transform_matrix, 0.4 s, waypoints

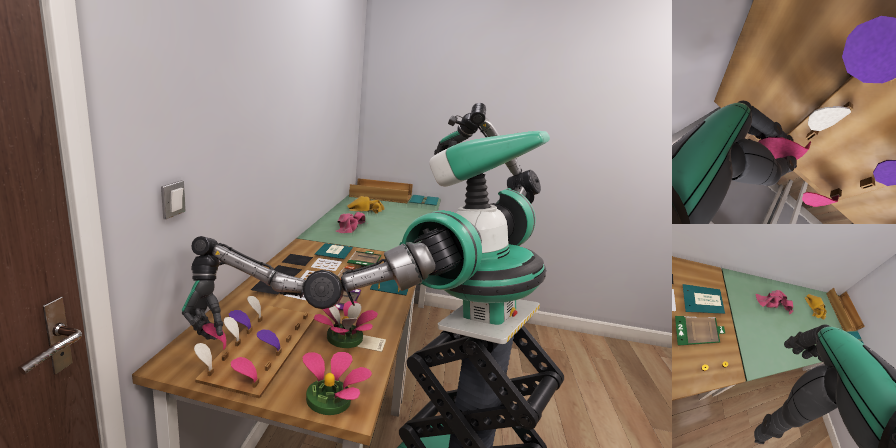R 352 -358 431, 1 0 -100, 96 -29 1, 96, tips 15 -12 123, 21 106 124, 4 106 125, -13 107 122, -28 104 102. L 446 601 82, -80 6 -59, -56 -40 72, 0, tips 15 -40 125, 24 -52 126, 7 -52 126, -9 -40 61, -21 -40 55. Base. Camera -408 1171 695, 61 -73 -30, -76 -65 5
right matrix: 0.295 0.956 0.006 0.352 0.956 -0.295 0.001 -0.358 0.002 0.005 -1.000 0.431; gripper: 0.096; thumb: 0.015 -0.012 0.123; index: 0.021 0.106 0.124; middle: 0.004 0.106 0.125; ring: -0.013 0.107 0.122; little: -0.028 0.104 0.102
left matrix: 0.197 -0.563 -0.803 0.446 -0.915 -0.399 0.056 0.601 -0.352 0.724 -0.593 0.082; gripper: 0.000; thumb: 0.015 -0.040 0.125; index: 0.024 -0.052 0.126; middle: 0.007 -0.052 0.126; ring: -0.009 -0.040 0.061; little: -0.021 -0.040 0.055
base: 0.000 0.000 0.000

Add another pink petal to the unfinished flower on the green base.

right matrix: 0.295 0.956 0.006 0.352 0.956 -0.295 0.001 -0.358 0.003 0.005 -1.000 0.431
left matrix: 0.196 -0.561 -0.804 0.442 -0.915 -0.399 0.055 0.601 -0.352 0.725 -0.592 0.124; thumb: 0.016 -0.050 0.121; index: 0.023 -0.047 0.124; middle: 0.006 -0.046 0.124; ring: -0.010 -0.041 0.057; little: -0.021 -0.041 0.052
